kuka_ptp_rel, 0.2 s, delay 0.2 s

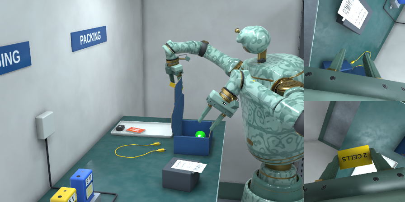R joints 148 63 -120 108 163 -134 75, 431 -362 221, -18 -10 -98, -28 96 -4, 74. L joints 88 73 -51 138 110 -104 -10, 476 270 208, 56 -14 -82, 79 -21 58, 45. Torso joints 213. Base. Camera 928 1570 670, -18 -95 -26, -98 19 -2

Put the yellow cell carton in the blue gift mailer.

R: PTP_REL {A1 3.61, A2 -4.65, A3 -2.82, A4 5.65, A5 -0.11, A6 4.32, A7 -9.96}
R: GRIP(72.0)
L: PTP_REL {A1 0.21, A2 0.02, A3 0.06, A4 0.09, A5 0.24, A6 -0.16, A7 0.15}
